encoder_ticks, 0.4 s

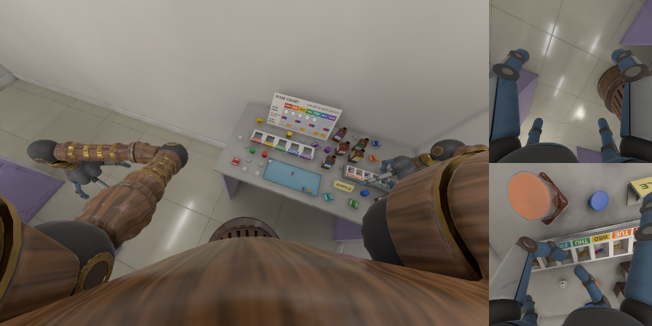R joints 98 99 -135 100 93 -45 -10, 336 -745 56, 0 0 -100, 99 12 0, 28, tips 0 -24 163, 146 0 157, 0 24 163, -144 0 159. L joints -7 48 87 105 -49 -102 42, 436 650 71, 0 0 -100, 69 -73 0, 195, tips 0 110 179, 110 0 179, 0 -110 179, -110 0 179. Torso joints 416. Camera 97 -8 839, 44 -3 -90, -8 -100 0
3165,3174,514,3185,3105,1541,1937,28,0,-24,163,146,0,157,0,24,163,-144,0,159,1967,2589,3036,3238,1494,888,2523,195,0,110,179,110,0,179,0,-110,179,-110,0,179,416

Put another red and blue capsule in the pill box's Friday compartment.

3147,3238,530,3332,3052,1538,2097,28,0,-24,163,146,0,157,0,25,163,-146,0,157,1967,2590,3035,3239,1493,888,2523,195,0,110,179,110,0,179,0,-110,179,-110,0,179,416
